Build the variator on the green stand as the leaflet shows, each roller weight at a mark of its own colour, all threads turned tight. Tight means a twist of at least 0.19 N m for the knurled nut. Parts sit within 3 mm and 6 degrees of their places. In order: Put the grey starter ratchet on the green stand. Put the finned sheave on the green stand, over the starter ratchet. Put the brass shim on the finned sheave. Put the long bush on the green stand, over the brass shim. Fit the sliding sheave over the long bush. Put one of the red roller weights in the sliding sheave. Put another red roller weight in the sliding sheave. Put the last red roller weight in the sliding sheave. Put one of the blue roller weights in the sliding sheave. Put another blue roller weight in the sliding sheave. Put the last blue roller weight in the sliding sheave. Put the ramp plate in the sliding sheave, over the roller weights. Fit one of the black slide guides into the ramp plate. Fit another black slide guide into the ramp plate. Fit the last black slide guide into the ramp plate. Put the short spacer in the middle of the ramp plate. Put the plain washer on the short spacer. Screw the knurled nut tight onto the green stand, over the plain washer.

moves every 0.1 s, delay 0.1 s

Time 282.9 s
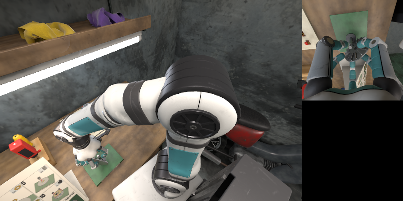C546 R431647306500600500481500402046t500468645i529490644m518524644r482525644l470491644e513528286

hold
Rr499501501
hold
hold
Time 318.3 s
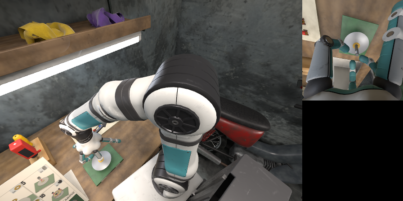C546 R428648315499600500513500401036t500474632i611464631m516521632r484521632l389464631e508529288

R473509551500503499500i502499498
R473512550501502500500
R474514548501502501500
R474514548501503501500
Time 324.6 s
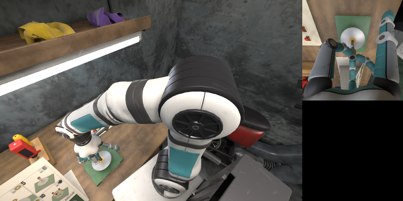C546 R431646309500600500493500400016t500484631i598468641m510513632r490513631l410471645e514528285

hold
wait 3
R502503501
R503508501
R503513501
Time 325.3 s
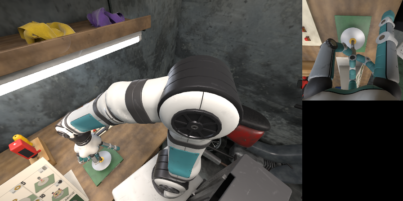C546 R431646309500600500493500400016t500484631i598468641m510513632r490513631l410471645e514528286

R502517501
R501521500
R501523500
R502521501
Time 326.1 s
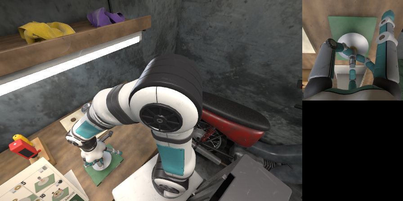C546 R432661309500600500493500400016t500484631i598468641m509513632r490513632l410471645e504529289

hold
Rt500503498i501500499m498497498r502498499
Rt500501500i501500500m500499500r501500500
Rt500499500m500501500r500501500
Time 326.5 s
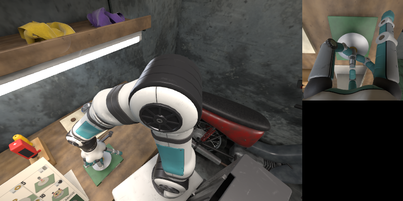C546 R432661309500600500493500400016t500484631i597469642m509513632r489514632l410471645e504529289

Rm501501500
Rt500499499r500501499
Rt500499499i499500501m501501499r499501499
Rt500495499i500500501m503504499r497504499l499500499
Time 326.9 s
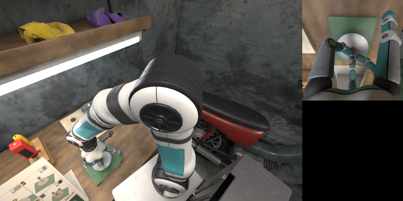C546 R432661309500600500493500400020t500483631i598468641m510514632r489515632l410471645e504529288

Rt500493501i507497495m504505500r496506500l489496494
Rm504505501r497505501l484495490
Ri512496491r499502501l486495491
Rl488496491
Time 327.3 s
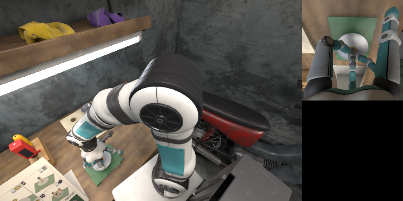C546 R432661309500600500493500400032t500476632i604466637m514519632r485520632l399467639e504529288

Ri507498494l492497494
R501494501l494498495
R501485501i504499497l496499497
R501478500
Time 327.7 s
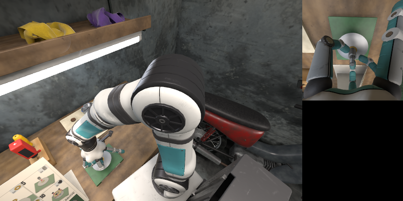C546 R432659309500600500493500400033t500476632i611464631m514520633r485520633l390464631e505529288

R501475500
R501481500
R501491500
hold
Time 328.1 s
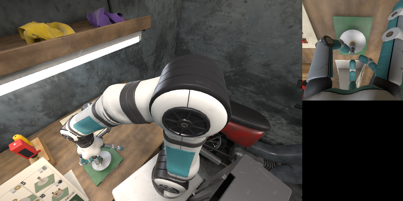C546 R432651309499600500493500400033t500476632i612464630m514520633r485520633l387464630e511529286

hold
Rl500500499
hold
hold
R501500501l496499496
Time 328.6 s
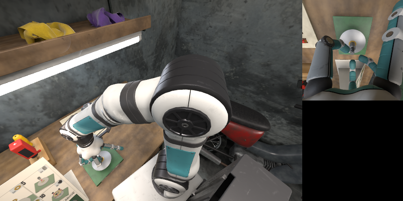C546 R432650309500600500493500400033t500476632i612464631m514520633r485520633l389464631e511529286

Rl496499496
hold
Rl496498496
hold
Rt500497503i500500499m502502503r498502503l498499498
Rt500485511i494502505m510513511r490513511l506502505
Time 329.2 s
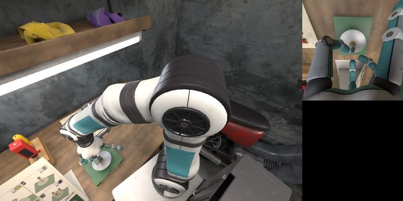C546 R432651310500600500493500400033t500476632i612464631m514520633r485520633l388464630e511529286

Rt500460517i485505511m524532517r477532517l516505512
Rt500448513i479507513m533545512r467545512l521507514
Rt500455504i483506509m529541503r471541503l516505509
Rt500471498i490503504
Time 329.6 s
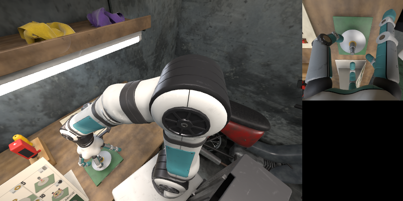C546 R432651310500600500493500400102t500440650i595469643m535547650r465547650l404469642e511529286

Rt500485497m508511497l505502501
Rl502501500
hold
R501498508t500506500i497501500m498497500r502497500l504501500
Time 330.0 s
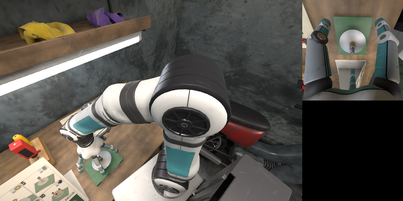C546 R432651310500600500493500400158t500410647i585472647m553573647r448572647l414472647e511529286

R500496521t500510500i494502500m496494500r504494500l507502500
R498499535500499500500t500511500i491503500m494492500r506492500l509503500
R495505546t500509499i490503499m494492499r506492499l510503499
R490508552t500507499i491503499m494492499r506491499l510503499
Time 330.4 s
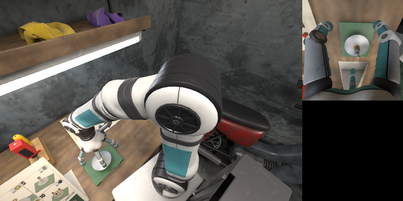C546 R430650321500600500494500400145t500421647i577475647m548566647r453565647l423475647e506529290

R485508553501499500500t500505500i491503500m494492500r506491500l510503500
R480507551501498500500t500505500i491503500m494491500r506491500l510503500
R475505548t500505500i496501500m497496500r503495500l505502500
R471505546501499500500t500507500i496501500m497496500r503496500l504502500
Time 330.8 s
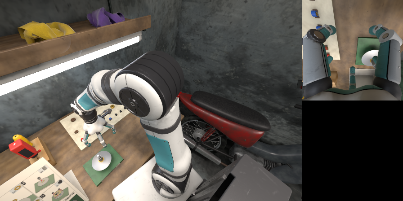C546 R424654341500600499496499400126t500427647i568478647m542557647r459556647l433478647e495532298

R469507544t500504500i500500499m499500500r501499500l501500500
R468509543501499501500t500502501i490503500m493491500r507491500l510503500
R468511542501498501500t500497500i499500500m499499500r501499500l501500500
R469511542t500501500i498501500m500499500l501500500
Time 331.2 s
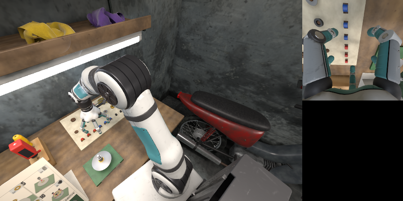C546 R411657361501600499497499400115t500433647i564479646m538553647r462552646l438480647e480540311

R468510542t500503499l497499500
R468506543501499501500r498502500
R468501543t500502500
R469496541501499501500
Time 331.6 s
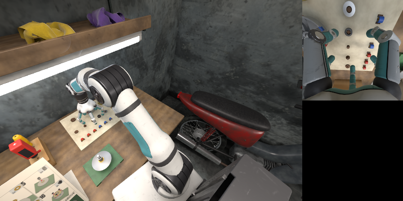C546 R396662380501600500499500400113t500435646i562480647m538552647r462552646l439480647e468554323

R472492539500499501500
R475490536500499501500
R480495530501499501500
R486499521
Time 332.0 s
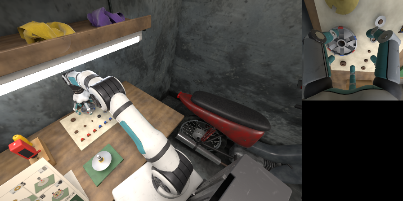C546 R383659397500600499501499400113t500435647i562480647m538552647r462552647l438480647e459571334

R493500511
hold
hold
hold
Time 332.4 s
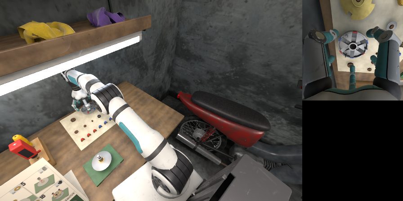C546 R379659403500600500501500400113t500435647i562480647m538552647r462552647l438480647e455580337

hold
hold
R502498499
hold
hold
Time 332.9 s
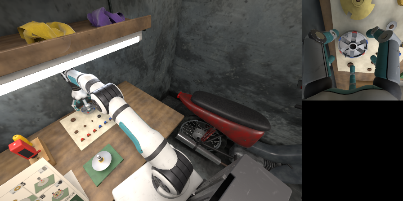C546 R379659403500600500501500400113t500435647i562480647m538552647r462552647l438480647e456580337

hold
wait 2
R502499499
hold
hold
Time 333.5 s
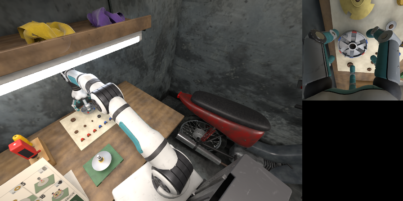C546 R379659403500600500501500400113t500435647i562480647m538552647r462552647l438480647e456580337

hold
R501507500
R501515500
R501518500
R502515499
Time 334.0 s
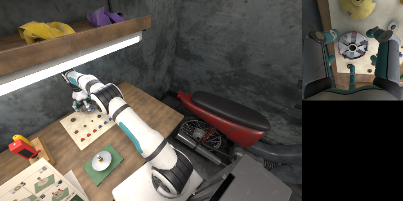C546 R379663403500600500501500400113t500435647i562480647m538552647r462552647l438480647e455581337

R502513499
R502510500
R501505500
hold
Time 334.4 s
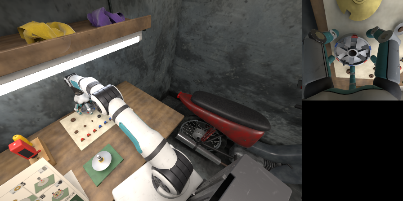C546 R379669403500600500501500400113t500435647i562480647m538552647r462552647l438480647e455583338

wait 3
Rt500502500i498500500m499499500r501499500l502501500
Rt500505500i495502500m497496500r503496500l505502500
R502499499t500508500i492503500m495493500r505493500l508503500
Rt500510500i490503500m493491500r507491500l510503500
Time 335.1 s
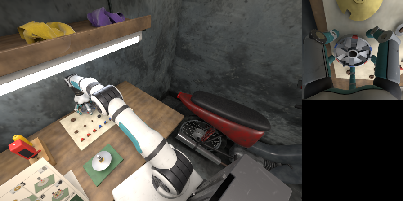C546 R379670403500600500501500400110t500437647i560480647m537551647r463551647l440480647e454583338

Rt500508500i495501500m494492500r506492500l510503500
Rt500499500i495501500m497496500r501500500l501500500
Rt500504499i493502499m496494499r504494499l507502499
Rt500514497i480507496m488484496r512483496l520507496
Rt500524495i469510492m481474492r520473492l532511492
Rt500525494i467511490m479472490r521471490l534511490
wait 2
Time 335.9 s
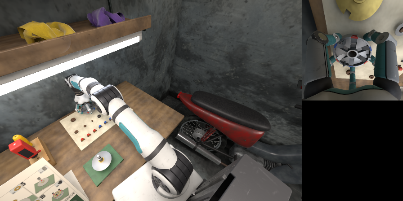C546 R379670403500600500501500400093t500445646i552484646m532544646r468544646l447483646e455583338

hold
hold
R501497500
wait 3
R502490500
R503483498
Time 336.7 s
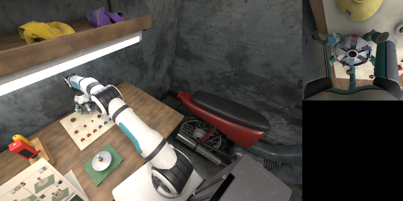C546 R379670403500600500501500400093t500445646i552484646m532544646r468544646l447483646e455583338

R506481491
R511484482
R517492471
R522500461
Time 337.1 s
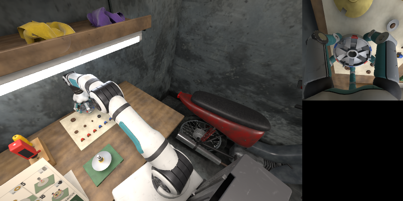C546 R381663399499600500501500400093t500445646i552484646m532544646r468544646l447483646e457575335

R525501455
R528497453
R529491451
R529485452
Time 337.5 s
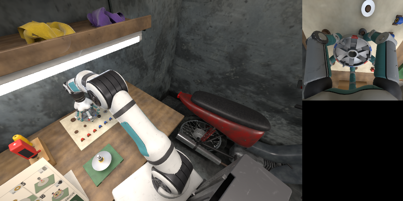C546 R391664380499600501501501400093t500445646i552484646m532544646r468544646l447483646e465556324

R528481453
R528478454
R527475455
R526474456
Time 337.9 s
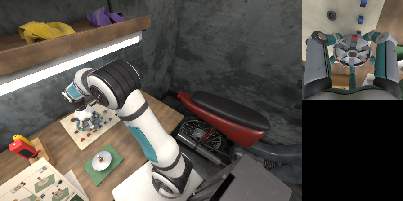C546 R404657359499600501501501400093t500445646i552484646m532544646r468544646l447483646e478542310

R526474455
R526475454
R526477454
R527480453
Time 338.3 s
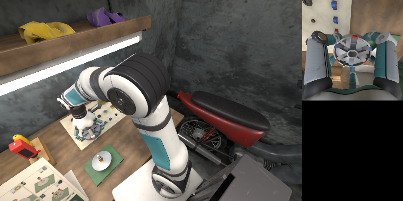C546 R415647339499600501501501400093t500445646i552484646m532544646r468544646l447483646e493532297

R527485452
R527489452
R523496459
R518504469
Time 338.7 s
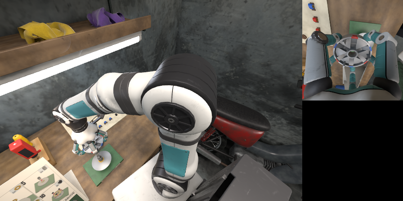C546 R426641318499600501501501400093t500445646i552484646m532544646r468544646l447483646e511529287

R510505482
hold
hold
Rt500523495i467509491
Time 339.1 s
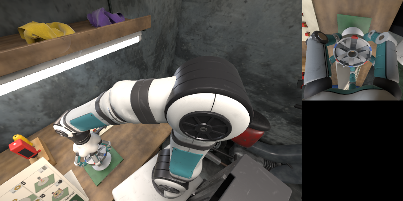C546 R431642309499600501501501400093t500445646i552484646m532544646r468544646l447483646e516528285

R501498500
R501499500
hold
hold
hold
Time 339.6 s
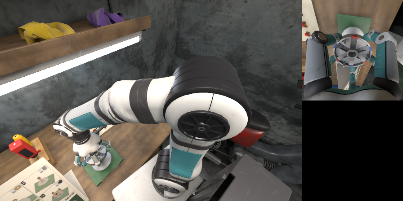C546 R431643309500600500501500400093t500445646i552483646m532544646r468544646l447483646e516528285

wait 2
R502504500
R502511500
R502515500
R501515500
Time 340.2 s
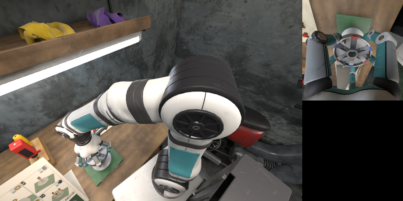C546 R431646309500600500501500400093t500445646i552483646m532544646r468544646l447483646e515528285

R501512500
R501509500
R501511500500500500500
R501515500
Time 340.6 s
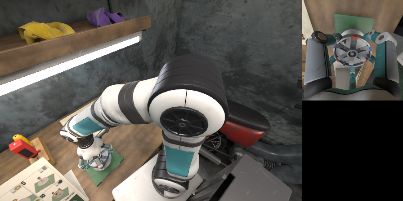C546 R431652309500600500501500400093t500445646i552483646m532544646r468544646l447483646e511529286

R501514501
R502511501
R502505500
hold
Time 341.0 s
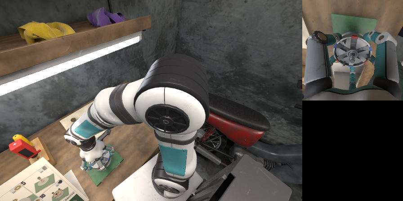C546 R432659309500600500501500400093t500445646i552483646m532544646r468544646l447483646e506529288

hold
R501499500t500518497i475508494m484479494r515478494l526507494
R501499500500499500500t500506499i491503499m494493499r505492499l509503499
Rt500499500i500500501m500500501r500500501l500500501
R501499500500500500500i501500500m501500500r500501500l499500500
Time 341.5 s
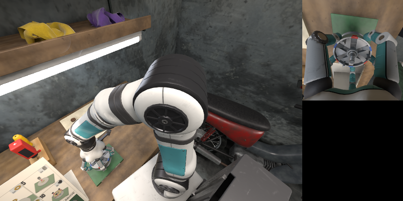C546 R431659309500600500502500400094t500444646i552483646m532544646r467545646l447483646e505529288

R501498500m501500500
R501496500t500499500i500500499m500500499r500500499l500500499
R501487500t500498500i502499500m501502500r499502500l498499500
R501478500t500493500i506498500m504506500r496505500l494498500
R502474500t500492500i509497500m505508500r495507500l493498500
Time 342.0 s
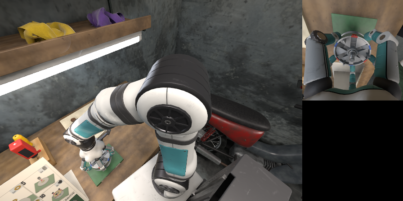C546 R431656309500600500502500400099t500442646i555483646m534546646r466546646l445482646e507529287

R501476500t500495500i506498500m504505500r497505500l495498500
R501485501m501502500l498499500
R501495501
hold
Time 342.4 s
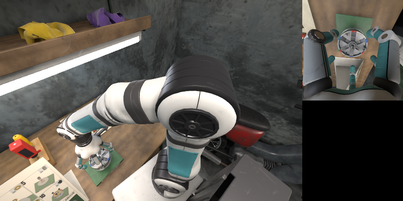C546 R431647309500600500502500400113t500435646i562480646m538552647r462552646l439480646e513528286

hold
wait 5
Rt500499502i503499501m493490500r498503501l512504500
Rt500486498i513496498m497496502r492511498l505502502
Rt500480496m497496503l505502503
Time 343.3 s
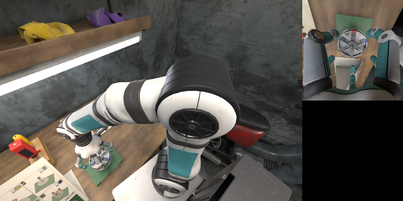C546 R431647309500600500502500400112t500435647i562480647m537551647r462553647l440480647e513528286

Rt500480495i513496497m497496502r492511497l505502502
Rt500481494i512496497m496494502r492511497l506502502
Rt500486495i512496496m495493501r492510496l508503501
Rt500489496i512496496m495493501r492510496l508502501
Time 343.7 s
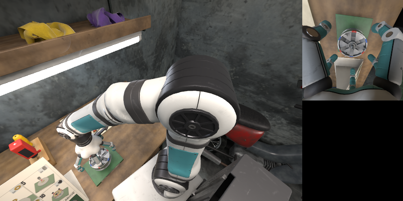C546 R431647309500600500502500400132t500413642i577475644m532544649r453566644l448483649e513528286

Rt500492497i512496495m494492500r492510495l509503500
Rt500494498i511496495m494492500r493509495l509503500
Rt500494498i509497496m494492499r495508496l509503500
Rt500495498m494492499r496506497l509503499
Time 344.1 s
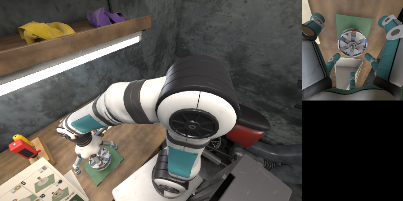C546 R431647309500600500502500400144t500401638i591471639m526536650r443577639l457486650e513528286

Rt500495498i504498498m494492499l509503499
R500499502t500495498i504499499m495493499r497504499l509503499
R494497510500501500500t500495498i504499499m495493499r498503499l508503499
R486495520t500495498i504499499m495493499r497503499l508503499
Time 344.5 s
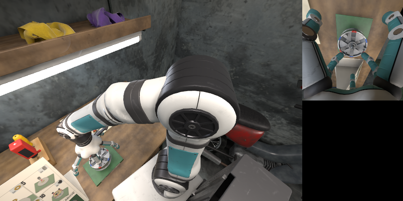C546 R431647309500600500502500400145t500395636i596469637m520527649r439583636l468489649e513528286

R476500529500502500500t500495497i504499498m495493498r497504497l509503498
R469507533500503500500t500495497i504498498m495493498l508503498
R463510532500503500500t500495497i504498498r497504498
R460512530500503501500t500495496i504499498r498503498
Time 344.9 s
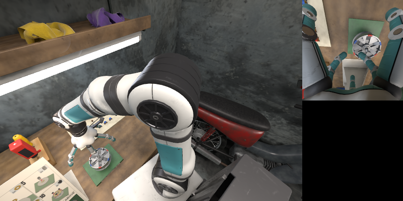C546 R421648321501600500499500400146t500388633i602467635m514519647r436587634l477493647e501530291

R461516528501503501500t500495496i504499498r498503498
R464520527501503501500t500495496i504499498r498504497l501500500
R464520528501503501500t500498498i504499498r498503498
R465518527500503501500i504499498r498503498
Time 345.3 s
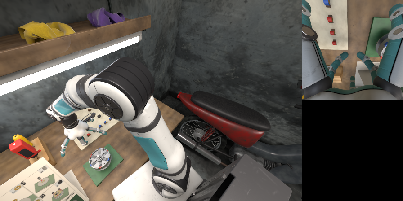C546 R404655333501600500494500400151t500382628i607465632m512516647r434591632l480494647e482537300

R473517520i504499497r498502498
R483515512501501501500
R492508506i501499499r499501499
hold
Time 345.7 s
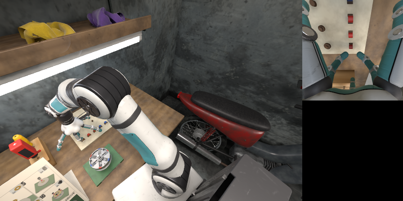C546 R391663342501600500491500400154t500381627i611464630m512516647r432594630l480494647e469545306

hold
R502499499
hold
hold
